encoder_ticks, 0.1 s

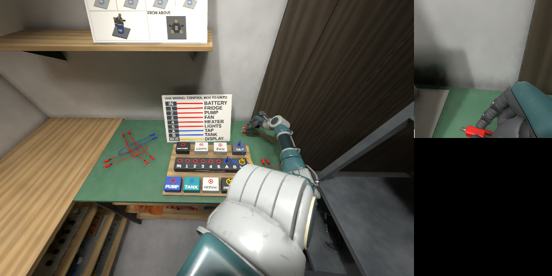R joints -26 39 61 67 74 -49 4, 262 -725 897, 53 24 -81, 42 -91 0, 0, tips 16 36 124, 16 58 125, 6 45 63, -10 41 57, -22 41 51. Torso joints 803. Base. Head -54 49. Camera 96 -69 1521, 39 -52 -76, -80 -59 0
1757,2490,2739,2806,2892,1489,2092,0,16,36,124,16,58,125,6,45,63,-10,41,57,-22,41,51,803,0,0,2048,1439,2606

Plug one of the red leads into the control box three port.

1700,2537,2750,2868,2872,1426,2113,0,18,55,117,19,40,118,6,45,62,-11,42,56,-21,41,51,803,0,0,2048,1439,2606
